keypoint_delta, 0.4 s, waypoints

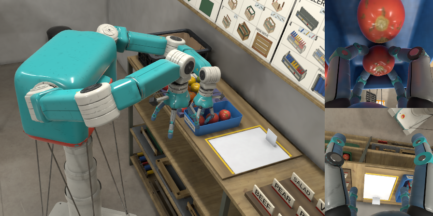R 72 727 970, 0 100 0, 23 0 97, 126, tips 0 -73 123, 72 0 123, 0 72 123, -72 0 123. L 200 957 1303, -11 99 -9, 92 7 -38, 47, tips 0 30 123, 31 0 123, 0 -31 123, -31 0 122. Base. Camera 1011, 2 57 82, 100 -4 0

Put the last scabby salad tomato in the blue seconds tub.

R500500500499500500499500500m500500500 L500487502508501496491499503t500505500i505500500m500494500r495500500 B500500500
